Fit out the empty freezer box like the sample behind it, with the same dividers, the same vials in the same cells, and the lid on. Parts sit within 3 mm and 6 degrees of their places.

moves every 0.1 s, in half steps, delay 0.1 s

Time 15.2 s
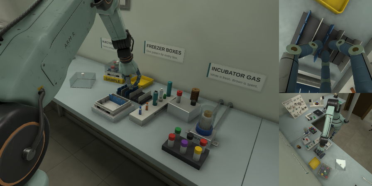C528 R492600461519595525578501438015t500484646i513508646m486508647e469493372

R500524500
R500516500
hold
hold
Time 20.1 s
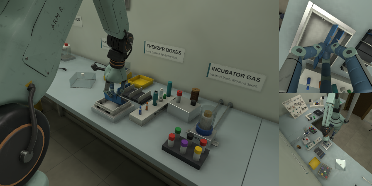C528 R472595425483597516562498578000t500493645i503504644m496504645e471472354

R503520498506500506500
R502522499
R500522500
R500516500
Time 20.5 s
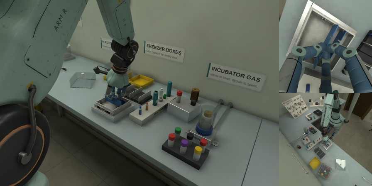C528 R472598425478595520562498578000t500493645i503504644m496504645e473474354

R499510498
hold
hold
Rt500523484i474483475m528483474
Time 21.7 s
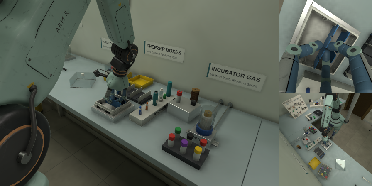C528 R472601424478595520562498578012t500484646i511507646m489508646e473475356

R501498502m498500500
R501496502
R500482500m499500501
R501466502500502500500m499501501
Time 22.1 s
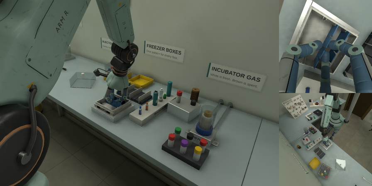C528 R472600425478595520562498578015t500484647i513508646m487507646e473475355

R501456513500514496500
R503454528499528491500
R504466539501542490500
R507478547502552492500
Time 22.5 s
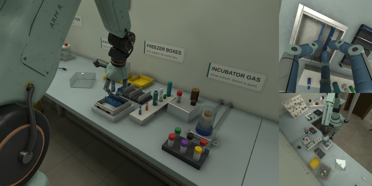C528 R473591429485596523573495568015t500484647i513508646m486508647e471471352

R505486553502558496500
R507490556502564499500
R508494558504568502500
R509496559504568507500
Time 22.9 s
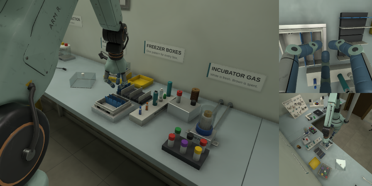C528 R475588440498596527595493531015t500484647i513508646m486508647e468472355

R509498562505568509500
R510502564505570509500
R508506560505568509500
R509508559506566506500
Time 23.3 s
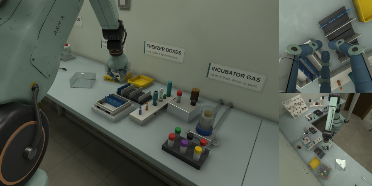C528 R477588453507596529598499480015t500484647i513508646m486508647e466479362

R509510555505560501500
R506512550503552498500
R504518539503534498500
R506524529502520499500
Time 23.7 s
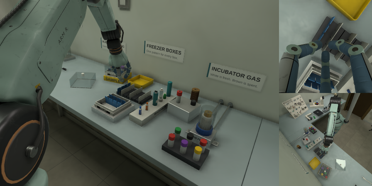C528 R479590465517595526582501443015t500484647i513508646m486508647e464489370

R503516517
R501506506502502499500
hold
hold
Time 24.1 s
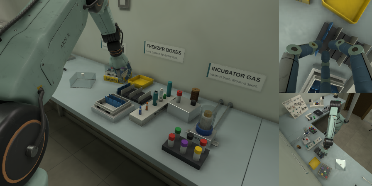C528 R479593467519595526579501438015t500484647i513508646m486508647e463494374

R503520505499500498500
R506540510
R505542509
R504532502
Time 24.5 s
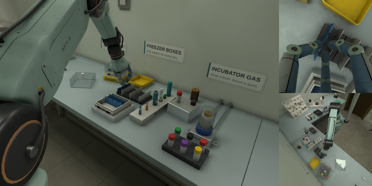C528 R480599469519595525578500438015t500484647i513508646m486508647e463497376

R502526499
R499524498
R500514500
hold
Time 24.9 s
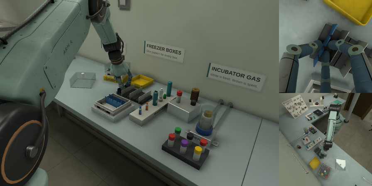C528 R480604469519595525579500438015t500484647i513508646m486508647e464501377

hold
hold
Rt500505500i497498501m505497500
hold
Rt500505500i496498500m505497500
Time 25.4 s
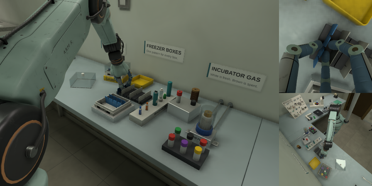C528 R480604469519595525579500438014t500485647i513508646m487508647e464501377

Rt500505500i495497500m505497500
Rt500505500i495497500m505497500
Rt500500499i495497500
Rt500507497i492495495m509495495
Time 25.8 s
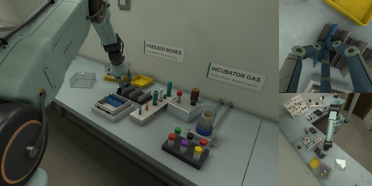C528 R480604469519595525579500438003t500490647i509505648m492505648e464501377

Rt500520488i477486482m523486481
Rt500531479i466480466m534480465
Rt500532475i464479461m536478460
R500490500
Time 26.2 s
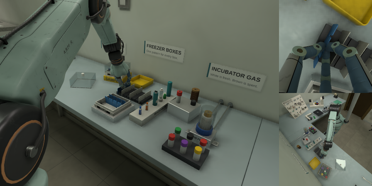C528 R480604469519595525579500438000t500492646i505504646m495504646e464501377

R500472500m536478461
R500454500
R499440498t500530477
R496440486498488501500
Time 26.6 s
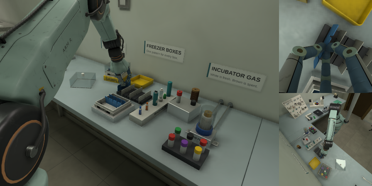C528 R480599469519595525579501438000t500493645i505504646m495504646e463498376

R492446463499468503500
R489458446499450503500
R487470438499442498500
R485482435496438493500
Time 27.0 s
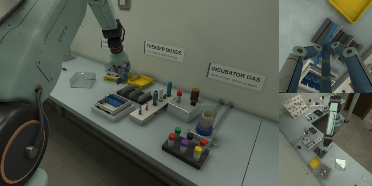C528 R479587462513595529590501456000t500493646i505504646m495504646e465486368

R483488431494434490500
R483492431493434488500
R483496431493434488500
R483500431491434489500
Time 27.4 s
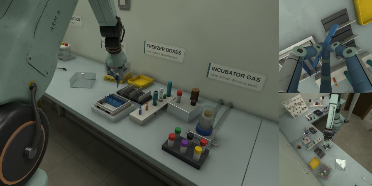C528 R475584447505595531600493503000t500493646i505504646m495504646e465474357

R483502431489434490500
R486504436488438495500
R487506443487440501500
R488508449488448507500
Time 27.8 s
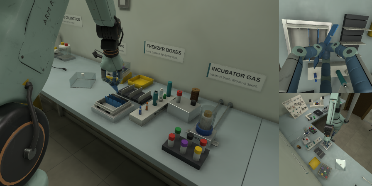C528 R471584433498597525586488550000t500493646i505504646m495504646e466468350

R489512453489456509500
R490518459492466510500
R493524469495480507500
R497522479496490505500
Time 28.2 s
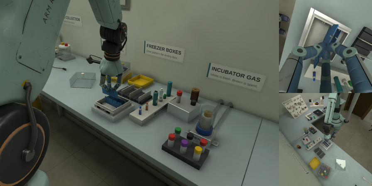C528 R469587422486598516565497575000t500493646i505504646m495504646e468467348

hold
R499502498
hold
hold
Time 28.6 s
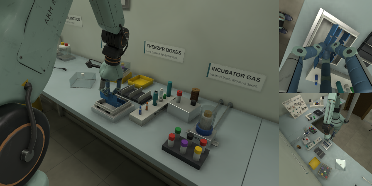C528 R468590419484598514562499578000t500493646i505504646m495504646e468468349

R500510500502500499500
R500518500502500496500
R499520498
R498516501
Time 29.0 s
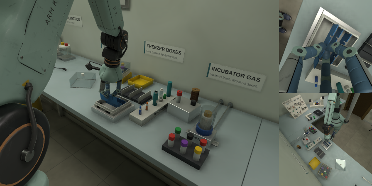C528 R468592419485598515562497578000t500493646i505504646m495504646e468468349

R498510501
R498506504504500502500
R500506500507498508500
R504510495510500513500
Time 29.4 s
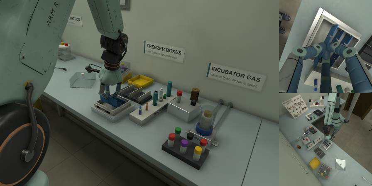C528 R468594420484597516562497578000t500493645i503504645m496504646e469469351

R504514495509500511500i467479464
R503520498506500506500
R502522499502500503500
R500522500
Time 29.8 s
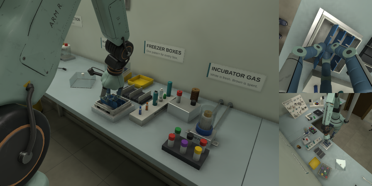C528 R468598419478595521562497578000t500493645i503504645m496504646e471470351

R500516500
R500510500
hold
hold
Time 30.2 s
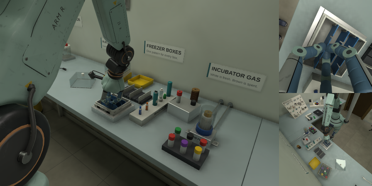C528 R469601419477595521562497578000t500493645i503504645m496504646e472472353

Rt500524484i473483475m528482474
Rt500509495i490493493m511493493
Rt500499500i501500500m499500500
Rt500497500i502501500m497501500
Rt500495500i504502500m496502500
Rt500492500i506502500m493503500
Rt500492501i507502501m494502500
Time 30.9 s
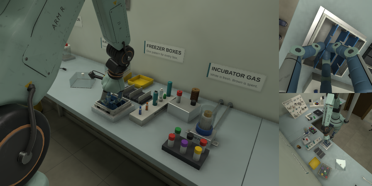C528 R469601419477595521562497578003t500490646i506506645m493506647e472472353

Rt500497501m495501500
Ri504501501
Rm498501500
R500496500
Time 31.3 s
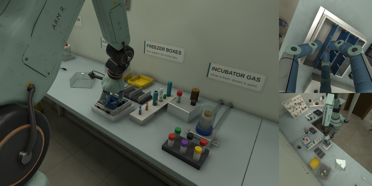C528 R468601419477595521562497578014t500484647i512508646m487508646e472472353

R500482500m498501501
R502464499
R506446499503496494500
R516434500507490484500m501500500
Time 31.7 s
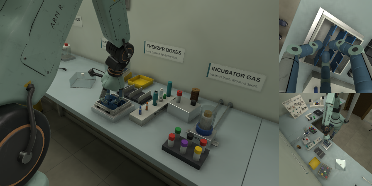C528 R469597419477595521562497578016t500484647i513508646m486508647e471470351

R525438499508482474500
R537448499511474468500
R547460498511470463500
R556468497510466462500
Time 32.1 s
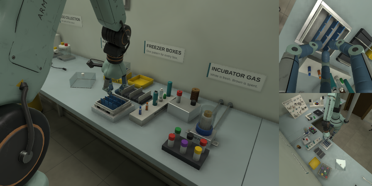C528 R474584419491596526550482585016t500484647i513508646m486508647e468463341

R566474498507460464500
R578478498502456464500
R591482497497450467500
R597484496494444471500
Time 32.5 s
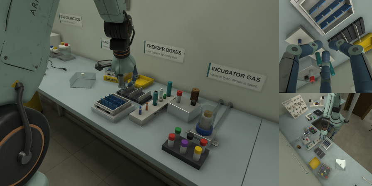C528 R489578419508595531517468593015t500484647i513508646m486508647e468460336

R603490498491442473500
R601494499489444474500
R603496498488442475500
R602498496487444478500
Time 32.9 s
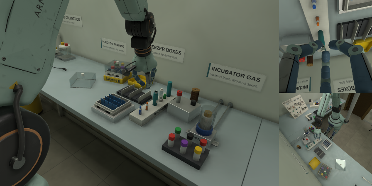C528 R511576418515594531470474592015t500484647i513508646m486508647e474462337

R603500498485444479500
R601502499483444480500
R591502497485454483500
R582500498490468487500
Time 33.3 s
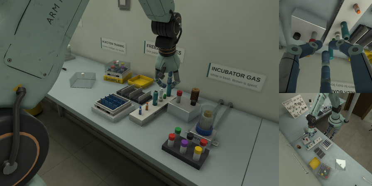C528 R533575418517595527433491573015t500484647i513508646m486508647e483467340

R563500498495484491500
R543500498499494494500
R523500500501498497500
hold
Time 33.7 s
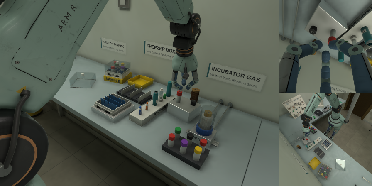C528 R547576417519595525422499562015t500484647i513508646m486508647e489471342

hold
hold
B500501500
B499504500
B499509500
